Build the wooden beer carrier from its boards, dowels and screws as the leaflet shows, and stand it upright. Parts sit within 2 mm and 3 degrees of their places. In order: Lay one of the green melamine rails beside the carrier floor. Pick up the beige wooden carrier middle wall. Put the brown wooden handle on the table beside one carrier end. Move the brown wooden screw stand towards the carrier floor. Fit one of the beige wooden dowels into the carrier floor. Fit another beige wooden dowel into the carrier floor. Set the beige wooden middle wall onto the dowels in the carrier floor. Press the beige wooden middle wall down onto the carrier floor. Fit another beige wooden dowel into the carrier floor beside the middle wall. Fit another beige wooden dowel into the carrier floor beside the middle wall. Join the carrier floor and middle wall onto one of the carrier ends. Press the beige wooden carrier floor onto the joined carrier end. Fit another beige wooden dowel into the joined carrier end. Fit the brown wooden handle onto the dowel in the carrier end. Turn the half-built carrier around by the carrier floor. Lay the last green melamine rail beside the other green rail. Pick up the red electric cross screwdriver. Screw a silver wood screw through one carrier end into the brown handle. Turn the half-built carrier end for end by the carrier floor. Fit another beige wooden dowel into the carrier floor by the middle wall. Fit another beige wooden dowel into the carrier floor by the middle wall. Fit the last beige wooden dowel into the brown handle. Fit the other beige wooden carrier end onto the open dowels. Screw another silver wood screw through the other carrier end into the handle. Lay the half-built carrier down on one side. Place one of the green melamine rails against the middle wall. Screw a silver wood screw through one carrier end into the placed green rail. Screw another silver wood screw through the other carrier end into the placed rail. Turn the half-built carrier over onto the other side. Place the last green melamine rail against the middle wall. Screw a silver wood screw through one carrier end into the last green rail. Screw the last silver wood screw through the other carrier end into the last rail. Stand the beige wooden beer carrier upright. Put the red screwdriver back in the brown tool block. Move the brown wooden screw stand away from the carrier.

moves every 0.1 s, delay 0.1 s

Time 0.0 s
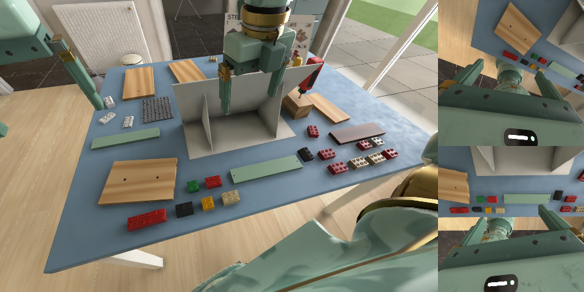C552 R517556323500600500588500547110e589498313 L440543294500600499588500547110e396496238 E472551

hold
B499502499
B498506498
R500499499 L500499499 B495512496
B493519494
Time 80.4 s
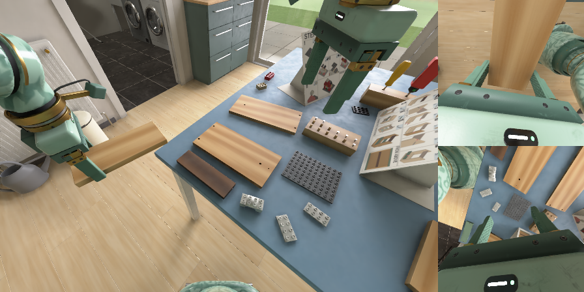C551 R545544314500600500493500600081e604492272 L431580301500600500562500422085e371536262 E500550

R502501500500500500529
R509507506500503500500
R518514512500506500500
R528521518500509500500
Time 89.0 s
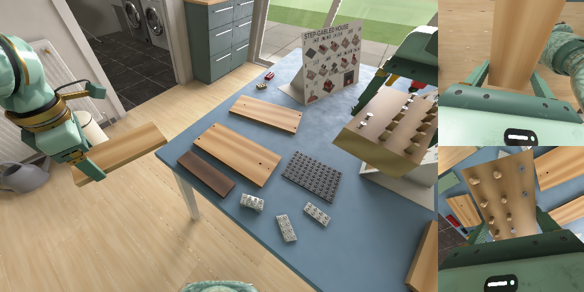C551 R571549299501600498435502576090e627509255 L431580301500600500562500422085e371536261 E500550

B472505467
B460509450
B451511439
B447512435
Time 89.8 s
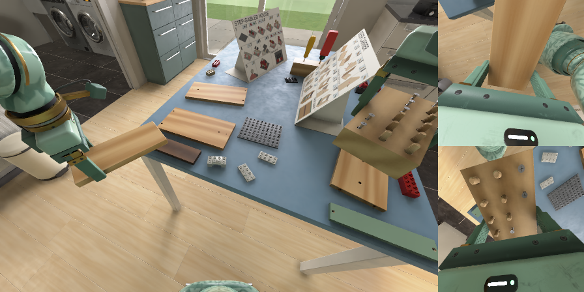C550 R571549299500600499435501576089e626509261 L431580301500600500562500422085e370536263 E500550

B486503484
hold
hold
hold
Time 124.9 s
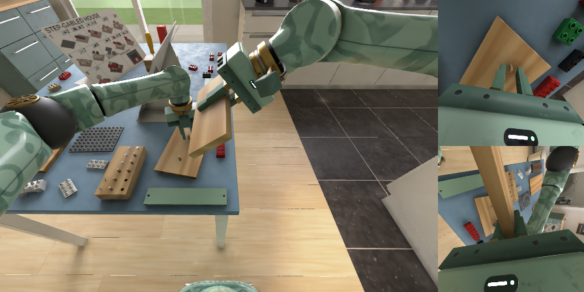C551 R492556318423564500436423501015e602523291 L472615354502600498597499526022e424549302 E500550

L483466477
L475471467
L470477461500500500500
L468480458
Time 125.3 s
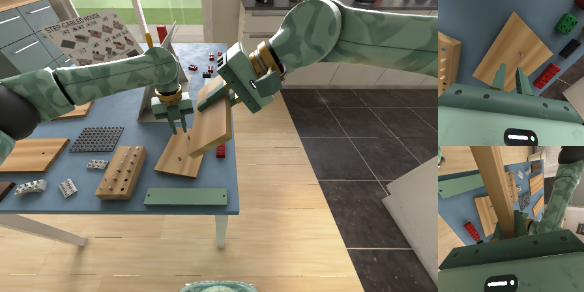C551 R492556318423564499436423501015e602523291 L464600344502600499597498526022e406539296 E500550

L467480457500500501500
L467481456
L468481456
L468481457
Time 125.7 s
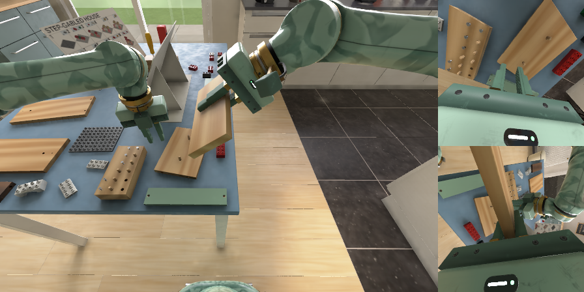C551 R492556318423564499436423501015e602523291 L451592327502600501597498526022e388534284 E500550

L468480458499500501500
L468481458
L469482459499500501500
L474485465
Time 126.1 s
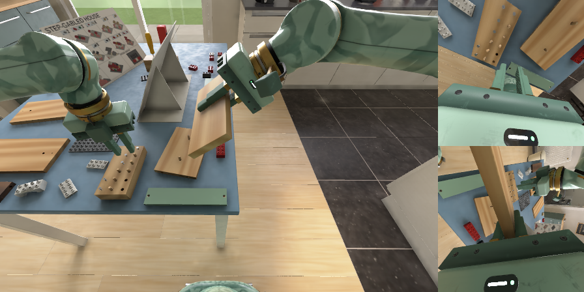C551 R492556318423564499436423501015e602523291 L439585312501600501597499526022e377531272 E500550

L481488474499500501500
L490494486
L497498495
hold
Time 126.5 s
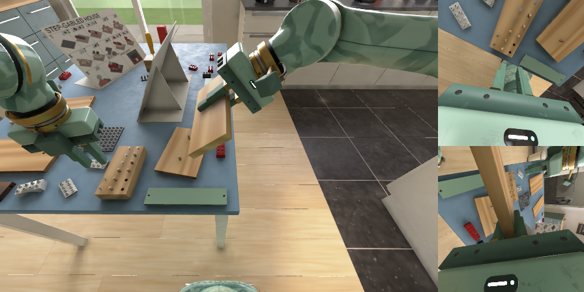C551 R492556318423564500436423501015e602523291 L431580301500600501597499526022e370530260 E500550

hold
hold
B494498501
B484493504
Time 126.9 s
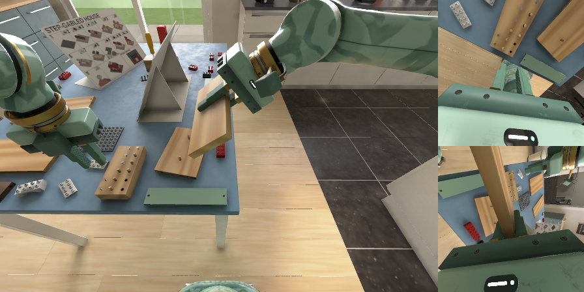C551 R492556318423564500436423501015e602523290 L431580301500600500597500526022e371530260 E500550

B472488507
B462484510
B453481512
B446478513
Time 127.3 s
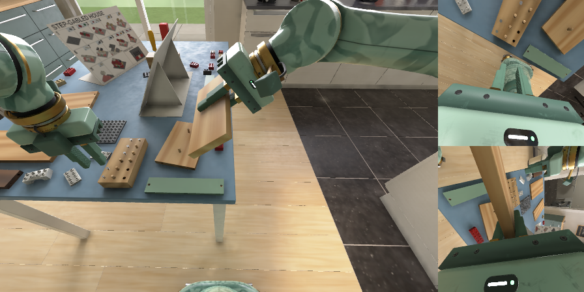C551 R492556318423564499436423501015e602523289 L431580301500600500597500526022e371530257 E500550

B441475514
B439474515
B439474515
B442476515
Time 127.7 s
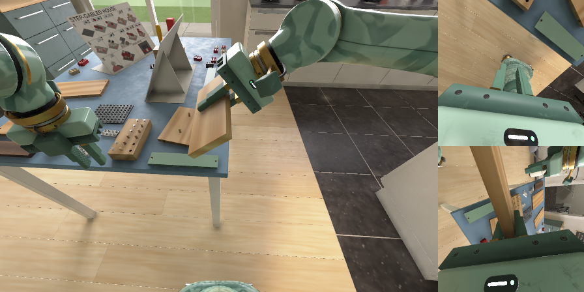C551 R492556318423564500436423501015e602523288 L431580301500600500597500526022e371530257 E500550

B447478513
B455481511
B464485509
B475490506
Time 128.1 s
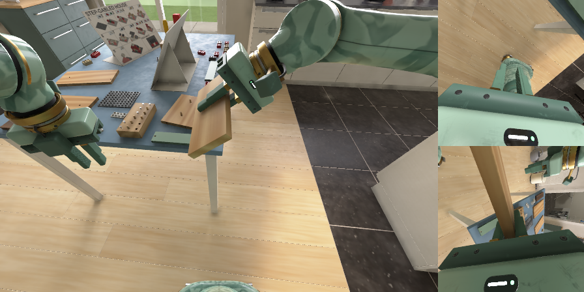C551 R492556318423564500436423501015e601523292 L431580301500600500597500526022e370530261 E500550

B486495503
B495496504
B500490509
B501481517
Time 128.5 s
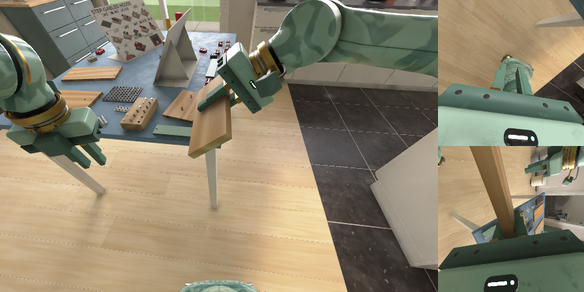C551 R492556318423564500436423501015e602523291 L431580301500600500597500526022e371530261 E500550

B501472526
B501464535
B502456542
B503449548
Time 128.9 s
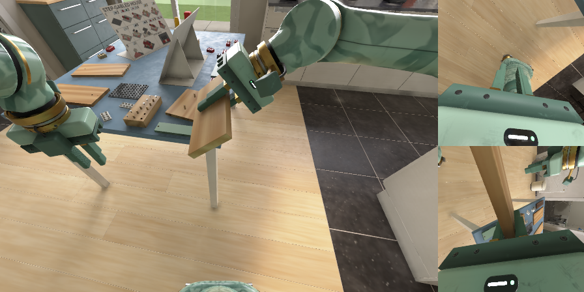C551 R492556318423564500436423501015e603523293 L431580301500600500597500526022e372530259 E500550

B503443554
B503438558
B504434561
B504432564
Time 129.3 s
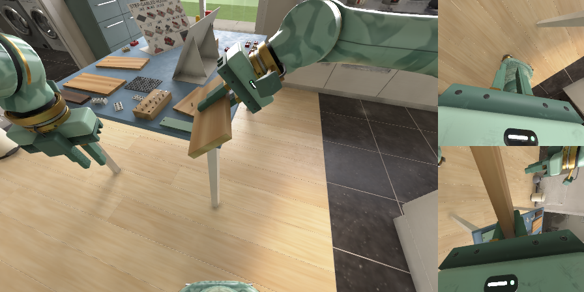C551 R492556318423564500436423501015e603523294 L431580301500600500597500526022e373530258 E500550

B504433564
B504434563
B503436560
B503439557
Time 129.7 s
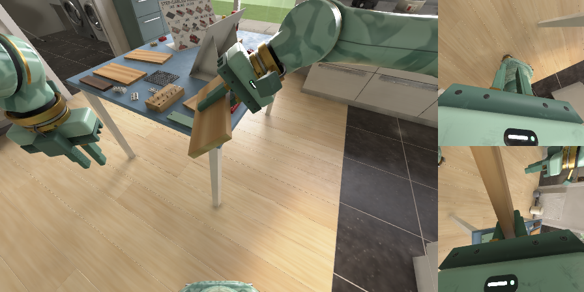C551 R492556318423564500436423501015e602523291 L431580301500600500597500526022e371530261 E500550

B503444552
B502451546
B501459539
B501467531
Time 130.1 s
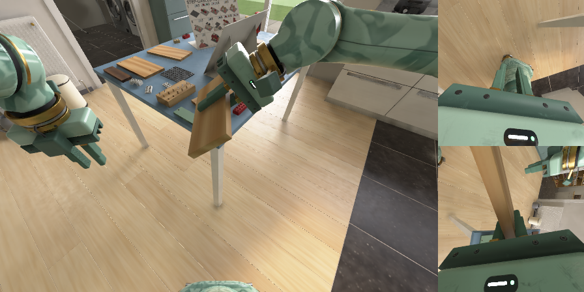C551 R492556318423564499436423501015e601523291 L431580301500600500597500526022e370530261 E500550

B501476522
B500485514
hold
B502498503
